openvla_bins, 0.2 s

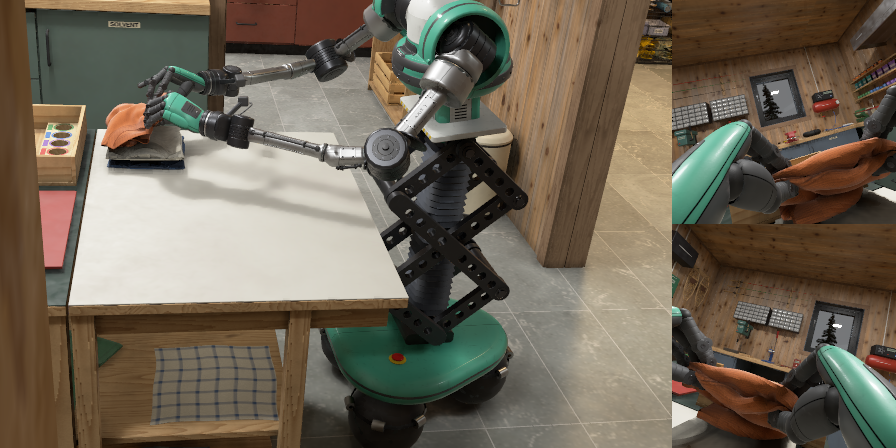R -430 -294 2109, -59 72 -37, -54 -69 -49, 6, tips 15 30 125, 22 51 126, 3 50 126, -13 47 122, -28 88 110. L -415 -245 2010, -79 21 58, 53 69 49, 2, tips 14 -34 125, 20 -51 126, 4 -51 126, -13 -47 122, -28 -49 109. Base. Camera 855, 9 -89 -46

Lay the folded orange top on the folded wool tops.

137 137 135 129 130 126 0 128 128 128 128 128 128 128 128 128 128 128 128 128 128 128 136 137 135 128 129 125 0 128 128 128 128 128 128 128 128 128 128 128 128 128 128 128 128 128 128
